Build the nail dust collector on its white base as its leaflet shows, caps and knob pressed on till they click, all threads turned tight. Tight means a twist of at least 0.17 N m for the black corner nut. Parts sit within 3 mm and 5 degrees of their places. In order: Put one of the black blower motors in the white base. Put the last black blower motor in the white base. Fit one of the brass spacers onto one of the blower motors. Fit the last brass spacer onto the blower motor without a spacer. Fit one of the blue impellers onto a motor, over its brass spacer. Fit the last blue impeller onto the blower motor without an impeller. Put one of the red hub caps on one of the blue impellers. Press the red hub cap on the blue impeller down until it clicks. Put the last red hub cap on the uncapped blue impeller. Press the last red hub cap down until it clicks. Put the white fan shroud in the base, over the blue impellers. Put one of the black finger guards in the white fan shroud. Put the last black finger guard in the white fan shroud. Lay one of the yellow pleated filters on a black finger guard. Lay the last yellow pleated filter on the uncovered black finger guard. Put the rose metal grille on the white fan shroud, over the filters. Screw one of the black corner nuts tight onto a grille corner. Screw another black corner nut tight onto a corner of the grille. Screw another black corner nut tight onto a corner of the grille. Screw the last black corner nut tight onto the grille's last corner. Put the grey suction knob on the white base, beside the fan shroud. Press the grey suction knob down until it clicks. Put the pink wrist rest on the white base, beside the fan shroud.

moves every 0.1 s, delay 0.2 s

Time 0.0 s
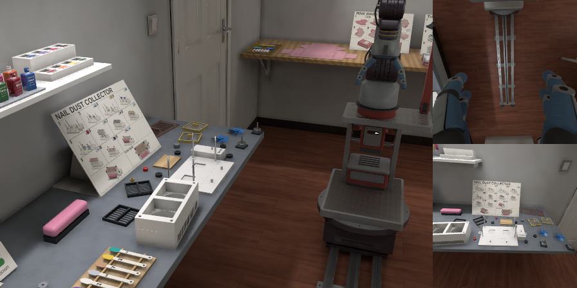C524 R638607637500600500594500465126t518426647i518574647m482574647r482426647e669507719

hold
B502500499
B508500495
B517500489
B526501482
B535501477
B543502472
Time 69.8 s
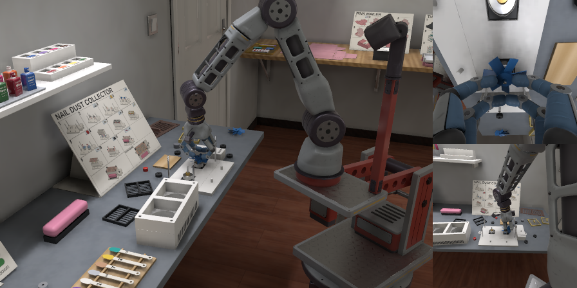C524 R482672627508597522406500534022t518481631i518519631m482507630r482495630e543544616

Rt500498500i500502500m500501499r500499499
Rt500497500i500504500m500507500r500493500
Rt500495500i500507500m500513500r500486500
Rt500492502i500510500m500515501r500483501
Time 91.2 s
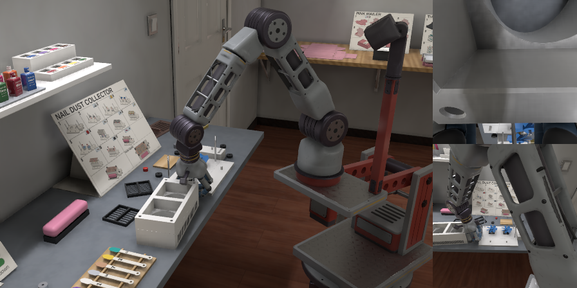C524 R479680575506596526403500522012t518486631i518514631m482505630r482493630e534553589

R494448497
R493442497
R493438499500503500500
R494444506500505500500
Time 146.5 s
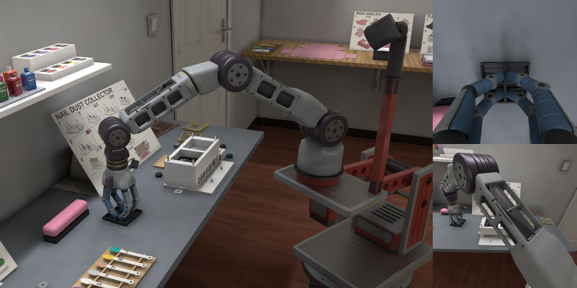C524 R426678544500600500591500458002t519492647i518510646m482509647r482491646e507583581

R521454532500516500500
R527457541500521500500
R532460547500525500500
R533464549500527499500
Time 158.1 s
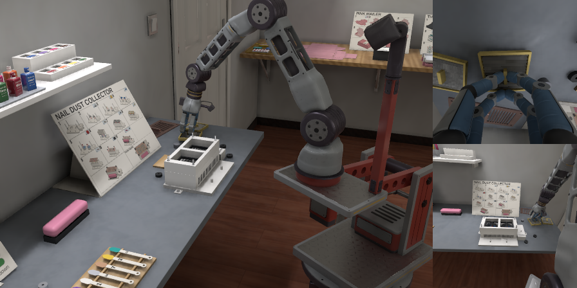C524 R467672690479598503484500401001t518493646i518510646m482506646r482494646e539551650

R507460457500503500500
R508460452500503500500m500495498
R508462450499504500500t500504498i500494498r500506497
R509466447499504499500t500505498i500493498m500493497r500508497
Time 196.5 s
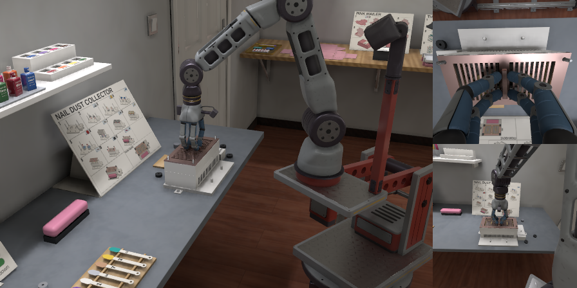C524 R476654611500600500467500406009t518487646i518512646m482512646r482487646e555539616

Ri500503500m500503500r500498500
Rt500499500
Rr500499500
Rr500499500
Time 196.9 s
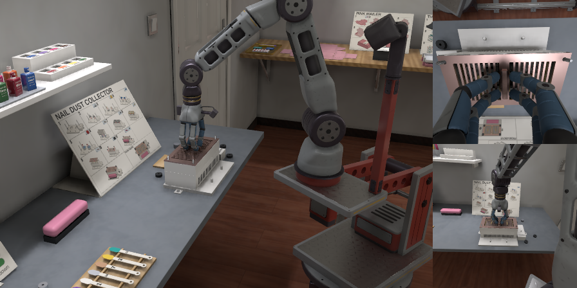C524 R476654611500600500467500406016t518484646i518516646m482516646r482484646e554539616

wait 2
R497493500500499500500t500496500i500504500m500505500r500496500
R492487499499497500500t500492500i500507500m500508500r500492500
R476484496500491500500
R460486494500484500500
R445492492500478499500
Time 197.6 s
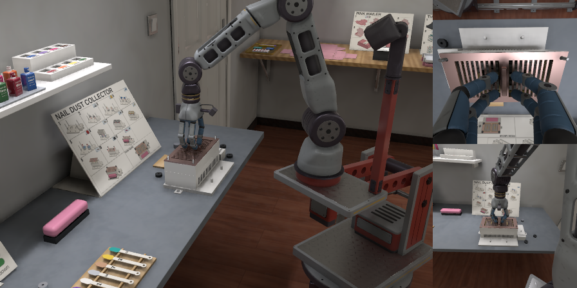C524 R475652610500600499469499405024t518480646i518520646m482520646r482480646e555539616

R440500492500475500500
R443520492500476500500
R454536494500481501500
R470549496500488500500
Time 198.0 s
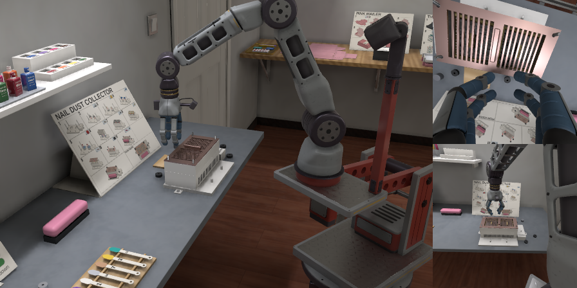C524 R456648608501600500495500400032t518476646i518523646m482524646r482476646e540545615

R486549498500494501500
R496541500
R500528500
R500514500
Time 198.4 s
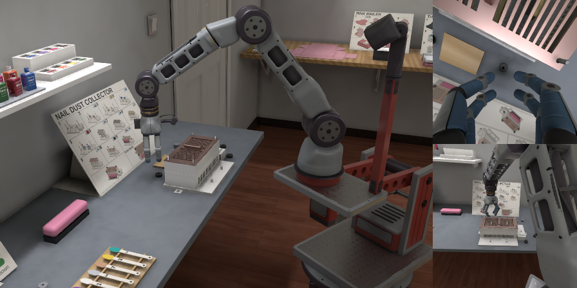C524 R442665606501600500515500401032t518476646i518523646m482524646r482476646e523556613

R501505500
hold
R500500500
hold
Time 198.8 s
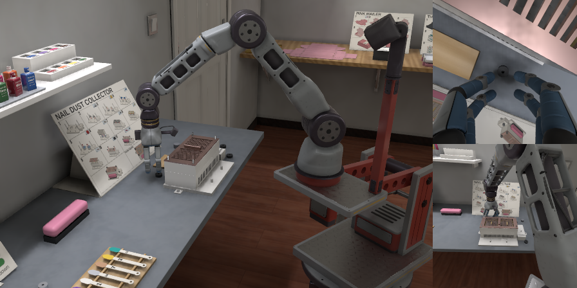C524 R442672606501600500515500401032t518476646i518523646m482524646r482476646e520558613

R500503501
R500507502500499500500
R499512502
R499514502
R500514501
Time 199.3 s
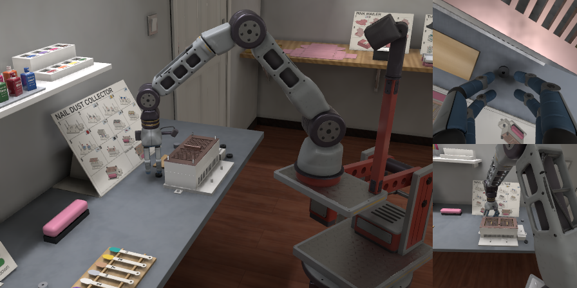C524 R442673606500600500515500401032t518476646i518523646m482524646r482476646e520558613

R500512501
R500508500
hold
R500501500
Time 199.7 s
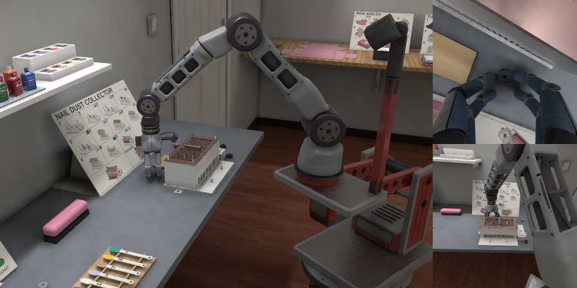C524 R442679607501600500516500401032t518476646i518523646m482524646r482476646e518561613

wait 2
Rt500503500i500497500m500497500r500503500
Rt500506500i500496500m500494500r500506500
Rt500504500m500496500
Rt500504500i500496500m500496500
Rt500504500i500496500m500496500r500504500
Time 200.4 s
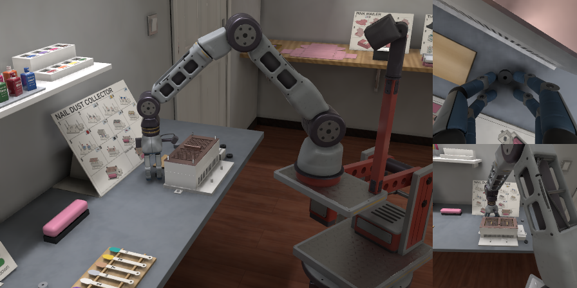C524 R442680607500600500516500401027t518479646i518521646m482522646r482478646e517561613

Ri500496500r500504500
Rt500501500i500498500m500499500r500501500
Rt500504498i500493497m500495498r500505498
Rt500506497i500490496m500492497r500507497
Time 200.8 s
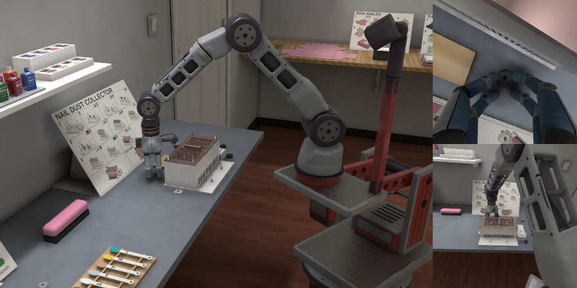C524 R442680607500600500516500401021t518482647i518519647m482517646r482483646e517561613

hold
Rt500507498i500490497m500495499r500505499
hold
hold
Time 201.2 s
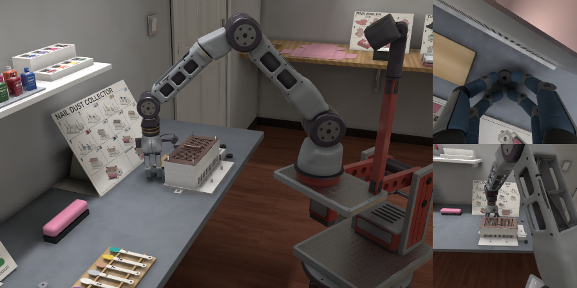C524 R442680607500600500516500401019t518482646i518517646m482510644r482490644e517561613

hold
hold
R500492500
R500484500501499500500
R503471503501496500500
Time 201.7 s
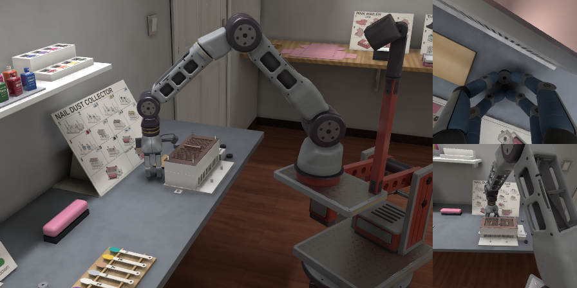C524 R442680607500600500516500401019t518483646i518517646m482508644r482492644e517561613

R508463506500492500500
R516454514499484500500
R523452519499477500500
R529454525500470500500
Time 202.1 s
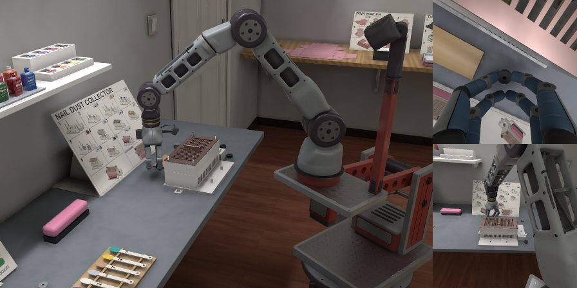C524 R443670608500600500521500402019t518483646i518517646m482508644r482492644e522556613

R534460529500466499500
R538469532500462499500
R539478533500460499500
R537490530500462499500
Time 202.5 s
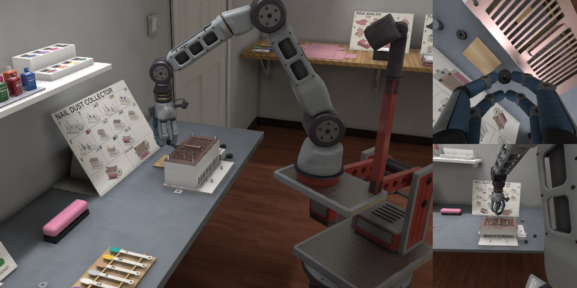C524 R454652617500600500556500417019t518483646i518517646m482508644r482492644e538546618

R532499526500468499500
R522507518500478499500
R513510511501487500500
R505509504501494500500
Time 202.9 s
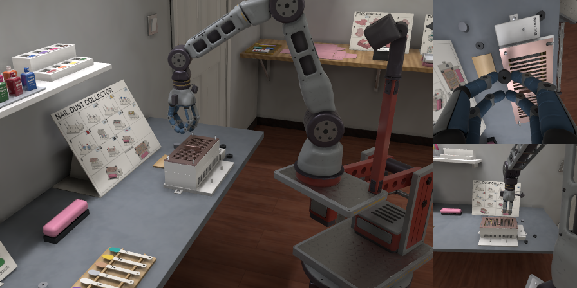C524 R469646629501600500589499455019t518483646i518517646m482508644r482492644e552540622

hold
hold
hold
hold
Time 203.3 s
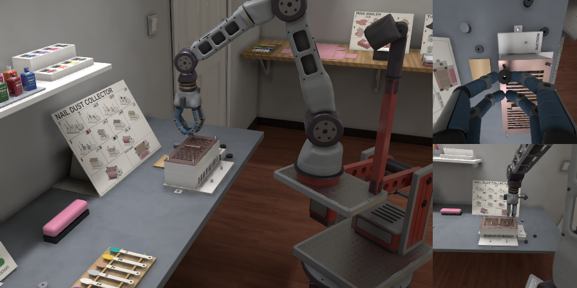C524 R472650632501600500594500466019t518483646i518517646m482508644r482492644e553540623

R500500501
R501500504
R502500506
R503501506
R502501505
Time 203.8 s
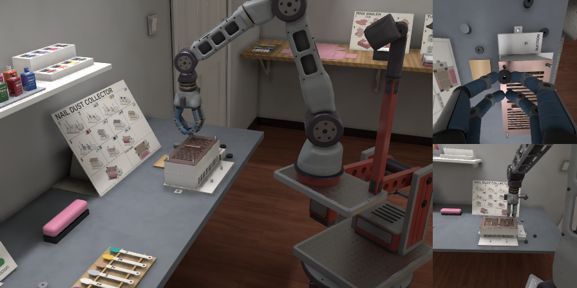C524 R472649633501600500594499466019t518483646i518517646m482508644r482492644e553540623

R502501505
R501501504
hold
R500502501
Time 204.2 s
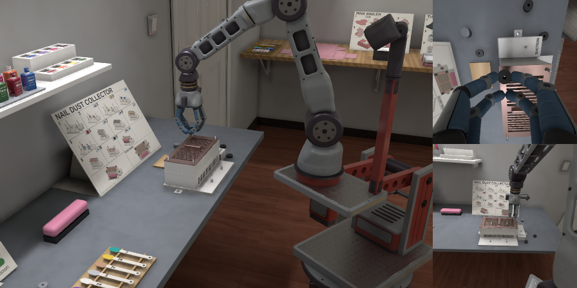C524 R473650635501600500594500466019t518483646i518517646m482508644r482492644e553540623

R500503500
R500504500
R500504500
R500504500
